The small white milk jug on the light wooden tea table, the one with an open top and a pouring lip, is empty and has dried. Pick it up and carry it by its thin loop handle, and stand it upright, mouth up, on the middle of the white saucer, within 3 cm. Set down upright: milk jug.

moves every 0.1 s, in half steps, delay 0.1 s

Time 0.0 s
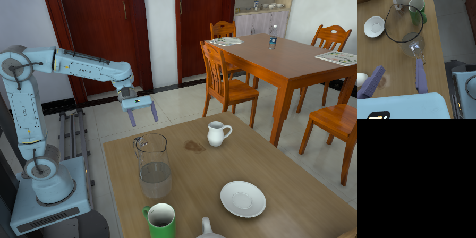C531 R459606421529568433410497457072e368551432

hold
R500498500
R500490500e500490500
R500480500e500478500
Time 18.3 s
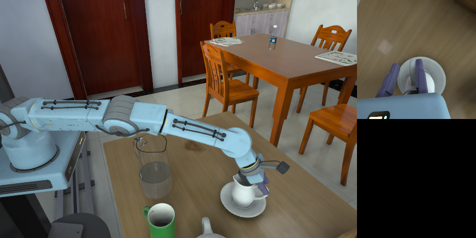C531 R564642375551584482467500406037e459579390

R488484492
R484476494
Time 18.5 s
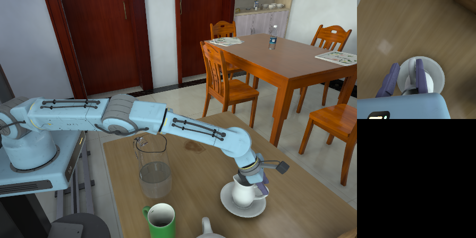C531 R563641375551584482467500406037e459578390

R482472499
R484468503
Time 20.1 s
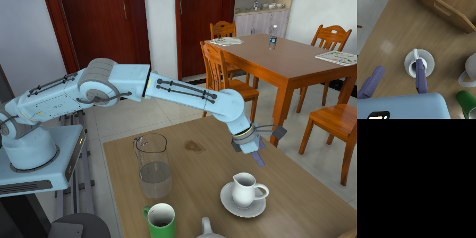C531 R556613376551584482467500406072e451552387

hold
hold
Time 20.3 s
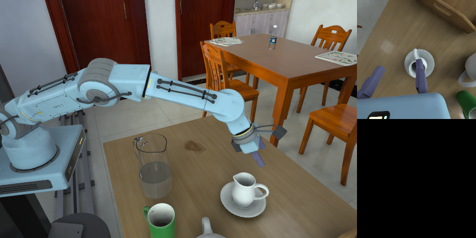C531 R556613376551584482467500406072e451552387

hold
hold
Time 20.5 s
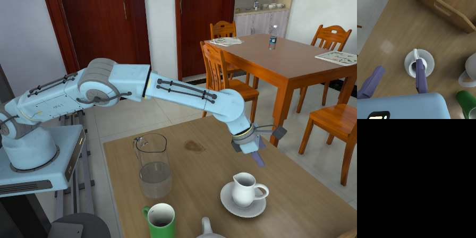C531 R556613376551584482467500406072e451552387

done
